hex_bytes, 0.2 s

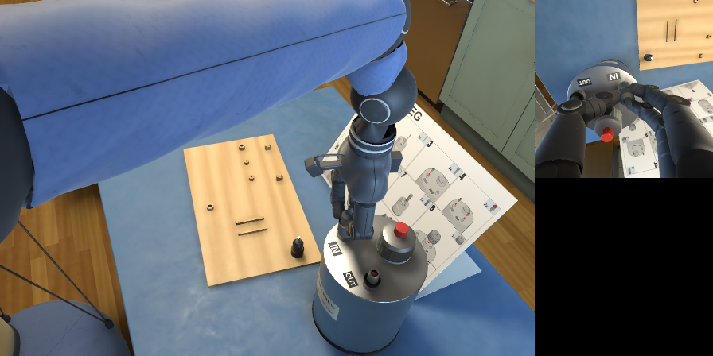R 139 572 440, 0 100 6, -7 -6 100, 9, tips 0 -15 175, 15 17 177, -15 15 177. Base. Camera 845, 0 73 68, 100 0 0

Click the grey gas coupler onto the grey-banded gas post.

7FB802828800800800FFF80081C7E480081B81880080D80C800800800
